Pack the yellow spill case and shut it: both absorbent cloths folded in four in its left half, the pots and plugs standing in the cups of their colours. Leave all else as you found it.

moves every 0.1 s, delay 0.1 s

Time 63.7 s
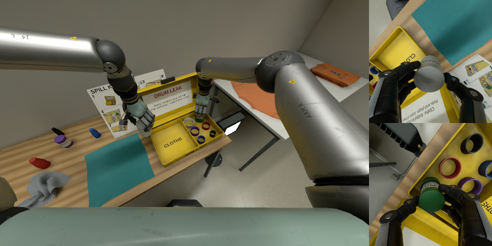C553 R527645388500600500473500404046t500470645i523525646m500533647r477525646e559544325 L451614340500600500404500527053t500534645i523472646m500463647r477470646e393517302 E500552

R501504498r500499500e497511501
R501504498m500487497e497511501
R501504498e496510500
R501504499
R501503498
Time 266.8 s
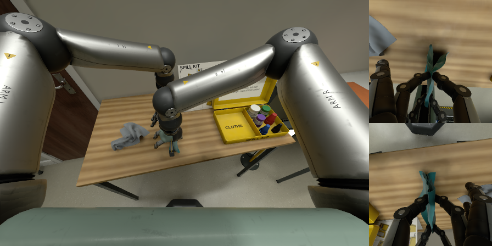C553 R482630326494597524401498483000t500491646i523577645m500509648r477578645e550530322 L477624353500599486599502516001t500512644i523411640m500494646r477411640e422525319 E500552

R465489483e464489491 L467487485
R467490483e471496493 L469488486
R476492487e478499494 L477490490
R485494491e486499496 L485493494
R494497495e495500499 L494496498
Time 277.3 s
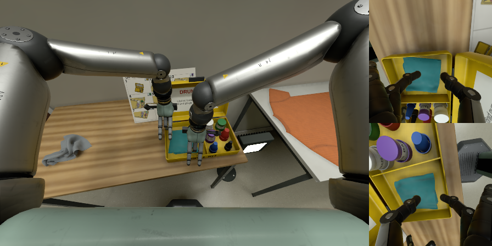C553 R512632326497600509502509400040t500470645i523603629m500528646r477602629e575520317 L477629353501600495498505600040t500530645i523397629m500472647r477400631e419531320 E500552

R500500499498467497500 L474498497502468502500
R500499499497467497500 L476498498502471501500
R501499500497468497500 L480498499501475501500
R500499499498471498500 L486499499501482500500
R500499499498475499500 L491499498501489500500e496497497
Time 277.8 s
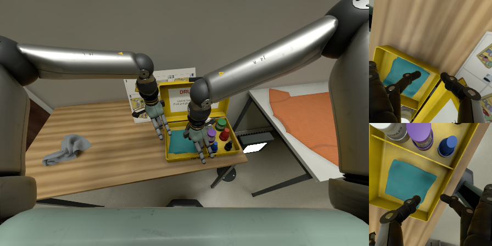C553 R512632326500600502559502419040t500470645i523603629m500528646r477602629e573517317 L464628353501600499447501585040t500530645i523397629m500472647r477400631e407532316 E500552

R501500499498482499500 L496499498500495501500e501494499
R501500499499489500500
R501499499500494500500 L501499499500500500500
hold
hold
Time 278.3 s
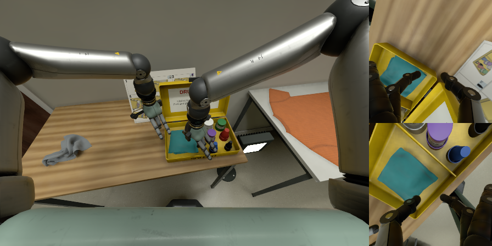C553 R512632326501600500578499437040t500470645i523603629m500528646r477602629e571516316 L462628353500600499441501581040t500530645i523397629m500472647r477400631e405531315 E500552

B500501500
B499505500
B498512500
B496520499
B495529499
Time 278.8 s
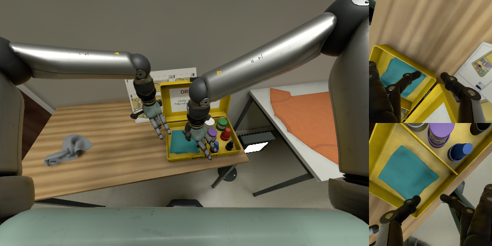C553 R512633325500600500577500437040t500470645i523603629m500528646r477602629e571516316 L462628353500600499441501581040t500530645i523397629m500472647r477400631e404531315 E500552

B494536499
B493543499
L499500499 B491549498
B490555498
B489560498
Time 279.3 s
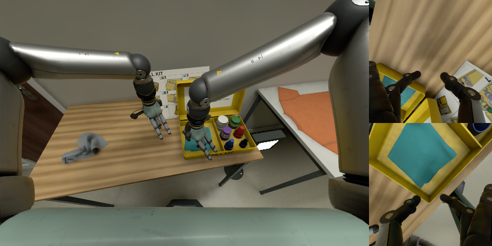C553 R512632325500600500577499437040t500470645i523603629m500528646r477602629e573516317 L462628353500600499441501581040t500530645i523397629m500472647r477400631e407531315 E500552

B489564498
B489565498
B488567498
B488569498
B488569497
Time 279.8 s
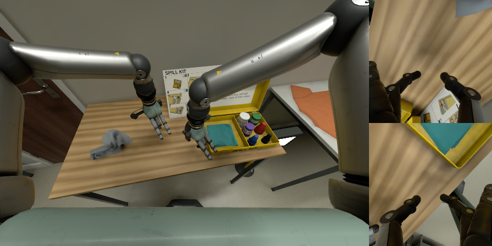C553 R512632326500600500577499437040t500470645i523603629m500528646r477602629e575516317 L462629353500600499441501581040t500530645i523397629m500472647r477400631e408531316 E500552

B488566498
B488565498
B490560498
B491556498
B491551499
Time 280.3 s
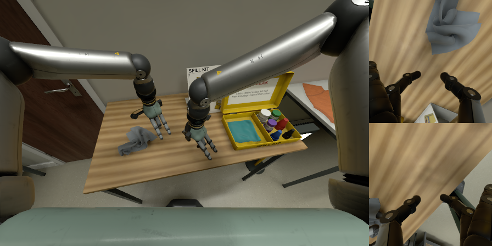C553 R512632326501600500577499437040t500470645i523603629m500528646r477602629e575516317 L463628353501600499441501581040t500530645i523397629m500472647r477400631e409531316 E500552

B492544499
B493538499
B495531499
B496522499
B497514499
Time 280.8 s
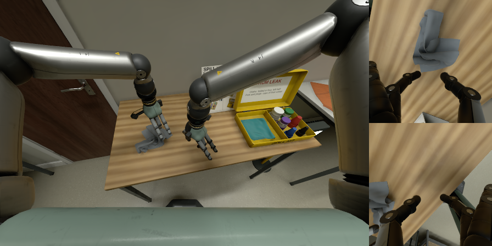C553 R513632326501600500577499437040t500470645i523603629m500528646r477602629e572516317 L463629353501600499441501581040t500530645i523397629m500472647r477400631e406531316 E500552

B499506500
hold
hold
hold
hold
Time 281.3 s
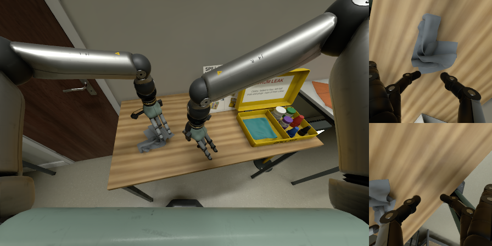C553 R512633326500600500577499437040t500470645i523603629m500528646r477602629e571516316 L463629353500600499441501581040t500530645i523397629m500472647r477400631e404531315 E500552

hold
hold
hold
hold
R497501503t500501500 L497503499t500498499m500502499r500498498
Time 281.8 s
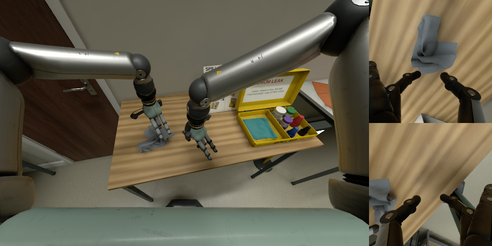C553 R512632326501600500577499437040t500470645i523603629m500528646r477602629e571516316 L463628353500600499441501581040t500530645i523397629m500472647r477400631e405531315 E500552

R491503508t500505499i500499501m500494499r500499501 L491507500t500494498i500502502m500508498r500499499
R483506514t500502500i500499500m500499500r500501500 L483513502t500498500i500501500m500502500r500498498
R476509520t500503499m500496499r500500501 L476519503t500495499i500502502m500507499r500499499
R470511527t500500501i500501499m500501501 L472525503t500501501i500499499m500497501r500496496
R466513531i500504496r500499500 L470528503i500496497r500496496
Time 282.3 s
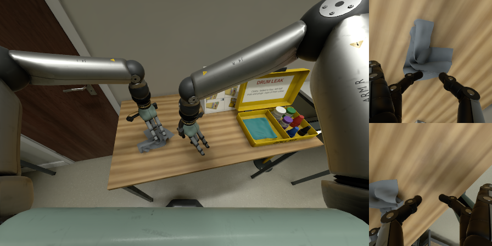C553 R504636334501600500577499437034t500473644i523599632m500524646r477602629e564519319 L454636354500600499441501581030t500526644i523400632m500478646r477401633e401534314 E500552

R465513531i500504496 L475528503i500497497r500496496
R465513531t500499500r500501499 L482528501r500498498
R467514531i500504496 L490525500
R470515529i500504496e464531501 L497520499e504509503
R475517523500501501500e471538501 L501514499r500498498
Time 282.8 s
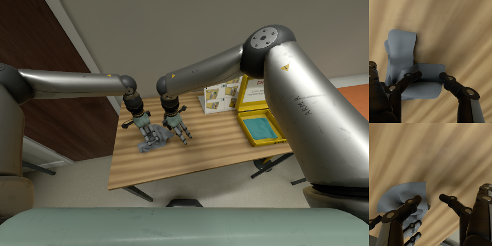C553 R483645353501600499578499437036t500472645i523600632m500526647r477603629e539534321 L444652356501600499441501581035t500527645i523397629m500474646r477402633e396544313 E500552

R482520517e477538500 L502507500r500495496
R490520510e485533500 L501503499
R496519504e490525499
R499515501e493517499
R501510500e496512499 Lr500498498
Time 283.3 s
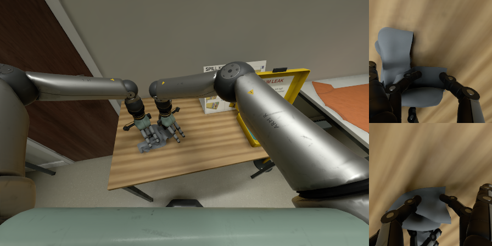C553 R477655359500600499577499436037t500472645i523600632m500526647r477603629e532548321 L444655356501600499441501581035t500527645i523397629m500474646r477399631e397545313 E500552

Re499508501
R501500499
Lr500497498
hold
Lr500498498
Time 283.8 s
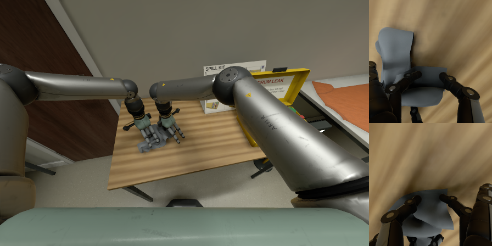C553 R477656359500600499577499436037t500472645i523600632m500526647r477603629e532551321 L444654356501600499441501581035t500527645i523397629m500474646r477398630e396545313 E500552

hold
R502499499 L502499499
R503498499
hold
hold
hold
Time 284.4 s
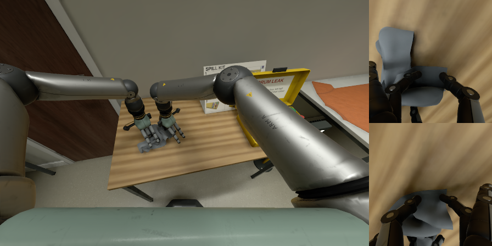C553 R477656359500600499577499436037t500472645i523600632m500526647r477603629e532550321 L444654356501600499441501581035t500527645i523397629m500474646r477397629e397545313 E500552

R502501499 L500501499
R503505499 L498504501
R504506499 L498505501
R503505499 L500504500
L501503500
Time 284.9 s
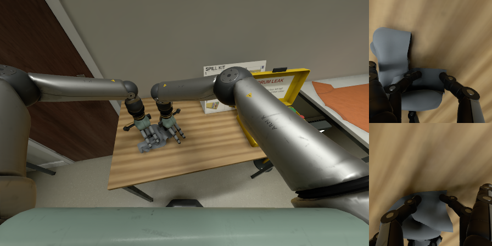C553 R478657360500600500577500436036t500472645i523600632m500526646r477603629e533551322 L443657357501600499441501581035t500527645i523397629m500474646r477397629e397546314 E500552

R502504499t500501500 L501503500
R502503499t500501500 Lt500501500
L501503499500500500500
Rt500504500i500503497m500497500 Lt500497500m500503500
Rt500505500m500496500 Lt500496500m500504500
hold
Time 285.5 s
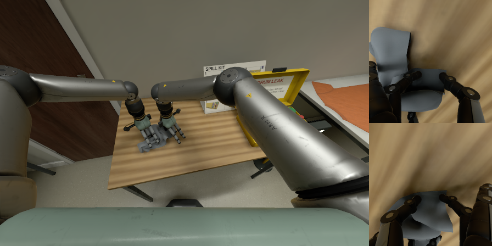C553 R478657360500600500577500436036t500472645i523599632m500525646r477603629e533551322 L443657357500600500441500581035t500527645i523397629m500474646r477397629e397546314 E500552

Rt500505500m500496500 L501502499t500496500m500504500
Rt500505500m500496500 Lt500496500m500504500
Lt500496500
Rt500504500m500496500 Lt500496501m500504501
Rt500504500
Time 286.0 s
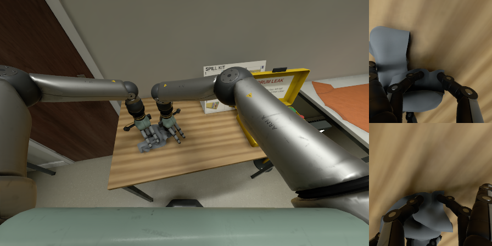C553 R478657360500600500577500436024t500478645i523599632m500519646r477603629e533551322 L443657357500600500441500581024t500522644i523397629m500480646r477397629e397546314 E500552

Rt500504500m500496500 Lt500496500m500504500
Rt500504501m500497501 L500503498t500495500m500505500
R502503498500500499500t500504501m500497501 Lt500495500m500505500
Rt500504500m500496500 Lt500495500m500504500
Rt500505500m500495500 Lt500496500m500504500
Rt500505500m500495500 Lt500496500m500504500
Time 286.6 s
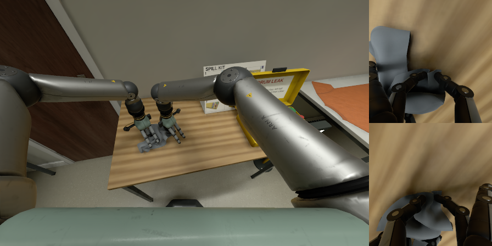C553 R478657360500600500577500436014t500483645i523599632m500514646r477603629e533551322 L443657357500600500441500581012t500516645i523397629m500486646r477397629e397546314 E500552

Rt500505500m500496500 Lt500496500m500504500
Rt500504500m500496500 Lt500496501m500504501
Rt500504500m500496500 Lt500496501m500504501
Rt500504500m500496500 Lt500496501m500504501
Rt500499500m500495500 Lt500495500m500505500
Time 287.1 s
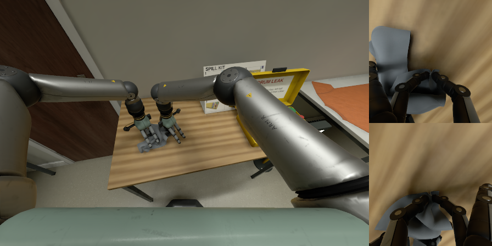C553 R478657360500600500577500436003t500488645i523599632m500508647r477603629e533551322 L443657357500600500441500581002t500511645i523397629m500492647r477397629e397546314 E500552

Rm500495500 Lt500497499m500504498r500501501
Rt500505498i500503497m500493497r500499501 L501503499t500491496i500504503m500512494r500504503
R501503499t500511496i500500499m500487493r500495504 Lt500487494i500506505m500520490r500506505
Rt500515494i500497503m500481490r500494505 Lt500486493i500506505m500522489r500506505
Ri500495504r500494505 Li500506505r500506505
Ri500495504r500494505 Li500506505r500506505
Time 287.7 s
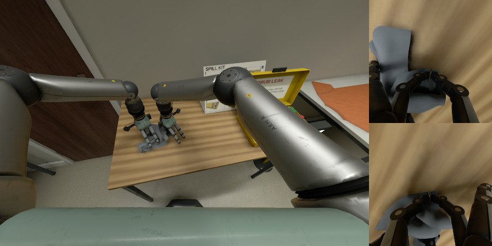C553 R478657360500600500577500436000t500488645i523596635m500507646r477598633e532551322 L443656357500600500441500581000t500509645i523403633m500492647r477403633e397546314 E500552

Ri500495503r500494505 Li500507505r500507505
Ri500496503r500493505 Li500507504r500507504
Rr500493504 Li500507504r500507504
Rr500493504 Li500507504r500507504
Rr500493504 Li500507504r500507504
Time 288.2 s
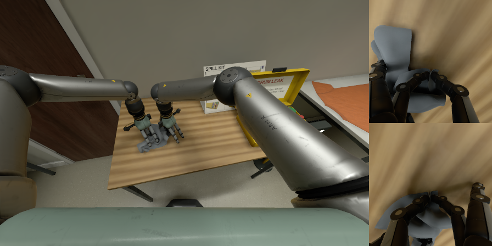C553 R478657360500600500577500436000t500489645i523589640m500507646r477588640e532551322 L443656357500600500441501581000t500509645i523413640m500492647r477413640e397546314 E500552

R502502498r500493504 L500502499i500507504r500507504
R503498497i500499500r500493504 L501498498i500506503r500506503
R505492496 L503492497i500505502
R507481495500498500500 L506482495
R510471493500497500500i500496502 L509473492500501500500r500502501
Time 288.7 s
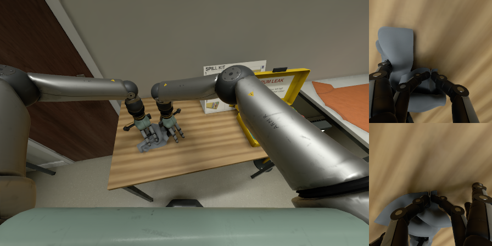C553 R479655358501600500577499437000t500489645i523588640m500507646r477580645e536548322 L444654356500600499441501581000t500509645i523422645m500492647r477421645e396544313 E500552

R516465490500496500500i500494503 L513467488500503500500
R520462487500494500500i500494503 L516463486500503501500r500501500
R524463485500493500500i500495503 L519464484500503501500
R527465484500493500500i500495502 L522465482500504500500e506479499
R528466483499493500500 L523467480500505500500
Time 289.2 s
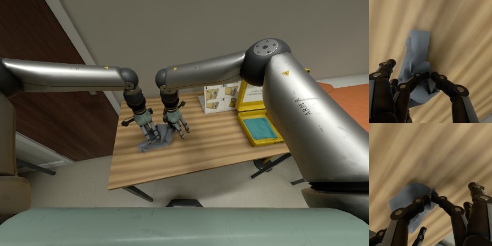C553 R489636353500600501583500445000t500489645i523581644m500507646r477579645e552532323 L452636349500600500445500584000t500509645i523423645m500492647r477423645e396534311 E500552

R530466482499492500500i500498501 L523466480500505500500
R530468481500491500500i500499500 L524467479499504500500e511477499
R531469481500491500500 L524468479499504500500e515470498
R532469481499491500500 L526470478500505500500e516473498
R533471481499491499500 L526472478500505500500
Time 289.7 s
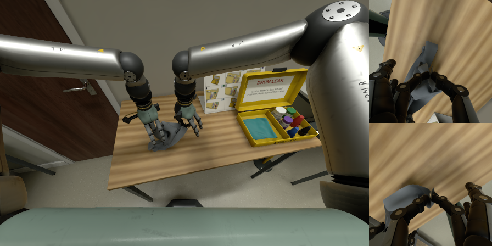C553 R505619343500600500591500459000t500489645i523577645m500507646r477579645e571519318 L464619338500600500453500588000t500509645i523423645m500492647r477423645e402520310 E500552

R533473480500491499500 L526473477499505500500e517479498
R533474480500491500500 L526474477499505500500e520472495
R535474479500490500500e535482479 L528474476500505500500e520475495
R535475479500490499500e531478475 L528474476500505500500e518482497
R534476479499491499500e528476471 L527475476499505500500e518485498
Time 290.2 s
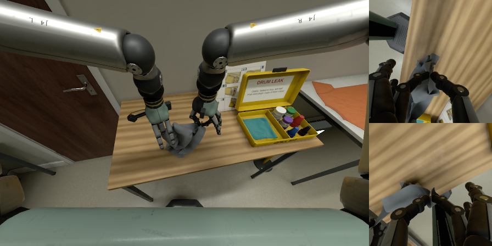C553 R521605333500600501597500474000t500489645i523577645m500507646r477579645e587510309 L477605327500600500461500592000t500509645i523423645m500492647r477422645e410509308 E500552

R533476479499491500500e530482470 L526477476499506500500e519486498
R535479479498490499500e531490472 L527479475498506499500e519488499
R537482478496489499500e530494473 L529480475497506499500
R538485478495489499500e525490469 L530482474495506499500
R539487478494489498500e523491468 L531485473494506498500
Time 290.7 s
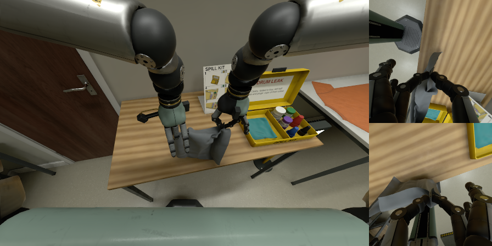C553 R542593320501600497600499495000t500489645i523577645m500507646r477579645e607501288 L494592313500600497472503596000t500509645i523423645m500492647r477422645e423500307 E500552

R538488477494489498500e522498473 L530487473494505498500
R537488477493489499500e523503475 L529487473494506498500
R534490479494490499500e518501476 L527488476494506498500
R529492482495492499500e510495477 L523490479495504498500
R520493487496494499500e505494483 L516492484497503498500
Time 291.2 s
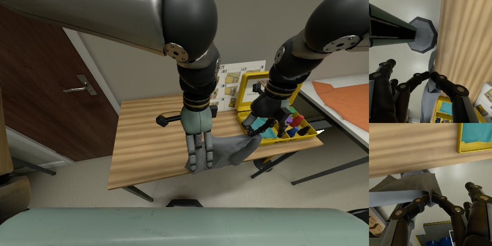C553 R562587309503599486599499515000t500489645i523577645m500507646r477579645e618500273 L510585299502599485482515597000t500509645i523423645m500492647r477422645e434499308 E500552

R511495491497496499500e503497491 L508495490498502499500
R505497495 L503497495
L500499498499500499500
hold
hold
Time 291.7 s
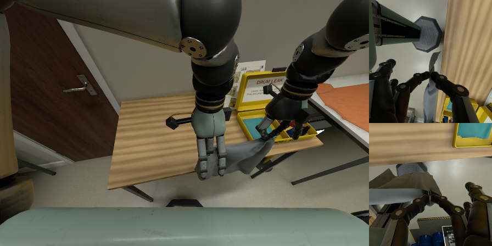C553 R567586306504598483598499520000t500489645i523577645m500507646r477579645e619499270 L514584295503598482485518597000t500509645i523423645m500492647r477422645e436499308 E500552

hold
hold
R498499499 L498499499
R497499499 L497499499
hold
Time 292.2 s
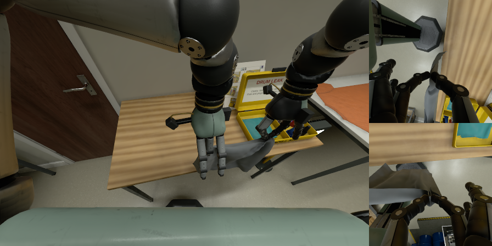C553 R567586306504598483598499519000t500489645i523577645m500507646r477579645e619499271 L514584295503598482485518597000t500509645i523423645m500492647r477422645e435499308 E500552

hold
hold
L499500498
hold
hold
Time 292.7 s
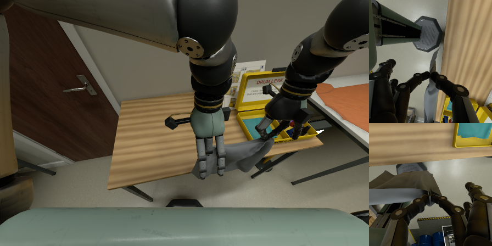C553 R567586306504598483598499519000t500489645i523577645m500507646r477579645e619499271 L513584295503598482485518597000t500509645i523423645m500492647r477422645e435499308 E500552

hold
hold
hold
hold
hold
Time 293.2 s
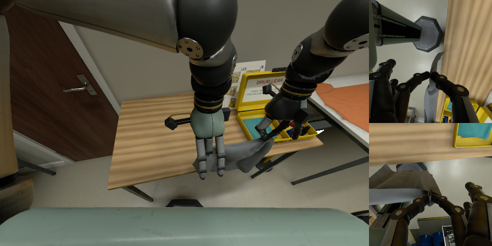C553 R567586306504598483598499519000t500489645i523577645m500507646r477579645e619499271 L513584295503598482485518597000t500509645i523423645m500492647r477422645e435499308 E500552

hold
hold
hold
hold
hold
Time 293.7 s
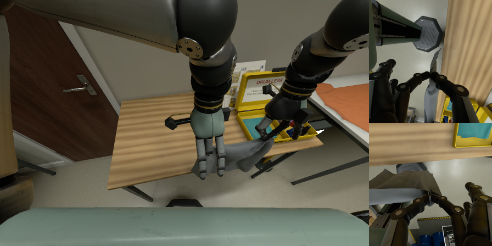C553 R567586306504598483598499519000t500489645i523577645m500507646r477579645e619499271 L513584295503598482485518597000t500509645i523423645m500492647r477422645e435499308 E500552

hold
hold
hold
hold
hold
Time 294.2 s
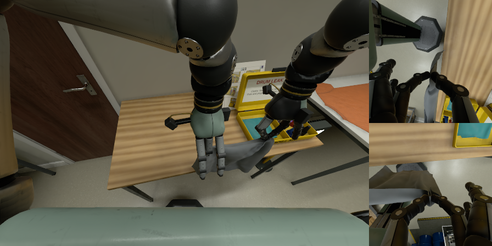C553 R567586306504598483598499519000t500489645i523577645m500507646r477579645e619499271 L513584295503598482485518597000t500509645i523423645m500492647r477422645e435499308 E500552

hold
hold
hold
hold
hold
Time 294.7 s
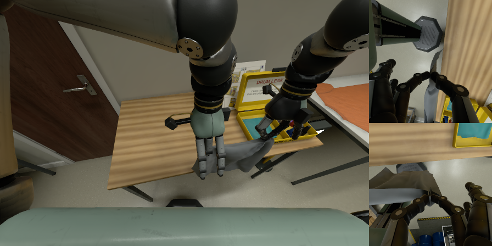C553 R567586306504598483598499519000t500489645i523577645m500507646r477579645e619499271 L513584295503598482485518597000t500509645i523423645m500492647r477422645e435499308 E500552

hold
hold
hold
hold
hold
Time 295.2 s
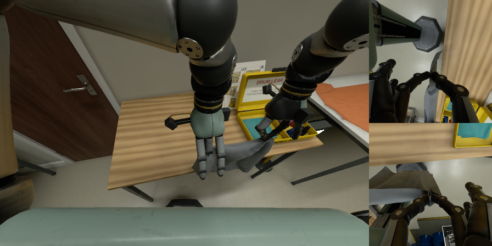C553 R567586306504598483598499519000t500489645i523577645m500507646r477579645e619499271 L513584295503598482485518597000t500509645i523423645m500492647r477422645e435499308 E500552

hold
hold
R499507499 L498506499
R500516499 L498515499
R501527500500499500500 L497528498500501500500
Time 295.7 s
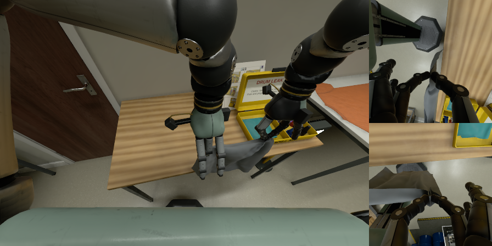C553 R567587306504598483598499519000t500489645i523577645m500507646r477579645e619500271 L513585295503598482485518597000t500509645i523423645m500492647r477422645e435499308 E500552

R502536501 L497537498
R502542501e504517517 L496543499
R501544503501500501500e502517518 L495544502501500500500
R498540510502500501500 L494539508
R496535518503500500500e495521526 L493535516502500500500
